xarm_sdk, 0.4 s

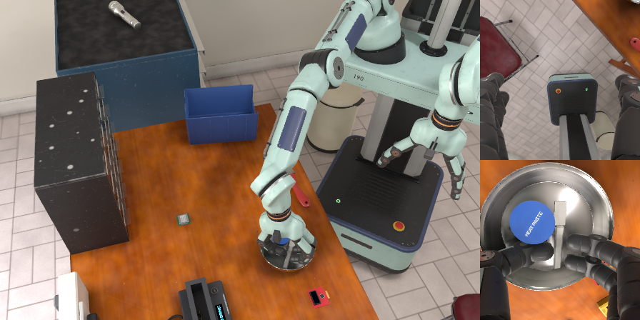R 803 -130 25, -2 23 -97, -17 96 23, 14, tips 0 -20 159, 15 17 160, -15 17 160. L 575 94 255, 0 0 -100, 0 -100 0, 152, tips 0 92 177, 15 -91 178, -15 -91 178. Camera 1392 41 1084, -58 -32 -75, -48 88 0
right.set_servo_cartesian([803.0, -129.9, 24.8, 166.8, 1.2, -170.2])
right.set_gripper_position(80)
right.move_thumb(0.0, -19.6, 158.8)
right.move_index(15.2, 17.1, 159.8)
right.move_middle(-15.2, 17.4, 160.0)
left.set_servo_cartesian([574.9, 93.7, 254.7, -180.0, 0.0, 0.0])
left.set_gripper_position(850)
left.move_thumb(0.0, 92.1, 176.5)
left.move_index(15.2, -90.6, 178.0)
left.move_middle(-15.2, -90.6, 178.0)

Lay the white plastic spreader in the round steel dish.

right.set_servo_cartesian([799.0, -130.4, 77.0, 167.6, 1.3, -170.2])
right.set_gripper_position(99)
right.move_thumb(0.0, -22.2, 158.8)
right.move_index(15.2, 20.6, 159.8)
right.move_middle(-15.2, 21.0, 160.0)
left.set_servo_cartesian([574.8, 93.9, 254.8, -180.0, 0.0, 0.0])
